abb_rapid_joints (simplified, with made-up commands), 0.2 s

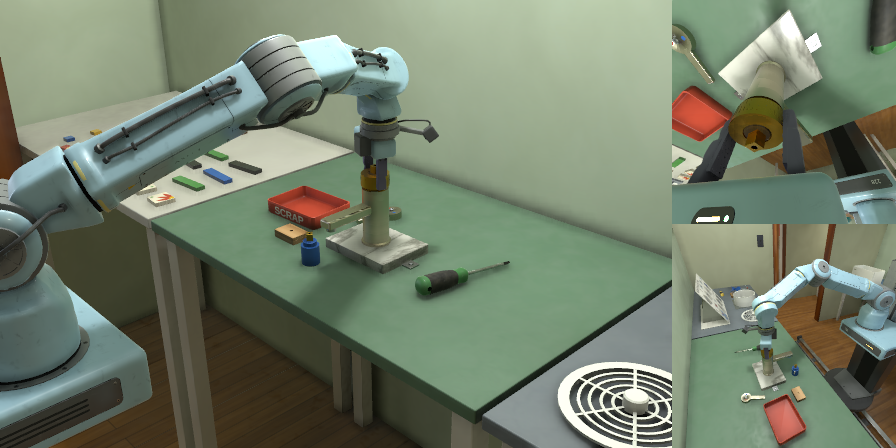R joints 19 67 52 59 -74 87 -158, 730 17 150, 0 0 -100, -37 -93 0, 51. Torso joints 586. Base. Camera -192 -950 680, 59 70 -42, 75 -66 -4
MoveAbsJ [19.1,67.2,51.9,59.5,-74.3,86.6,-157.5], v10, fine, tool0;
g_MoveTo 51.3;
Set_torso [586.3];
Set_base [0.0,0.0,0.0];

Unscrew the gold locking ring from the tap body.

MoveAbsJ [19.5,67.2,52.2,59.6,-74.1,86.2,-157.6], v10, fine, tool0;
g_MoveTo 41.9;
Set_base [0.1,0.1,0.0];
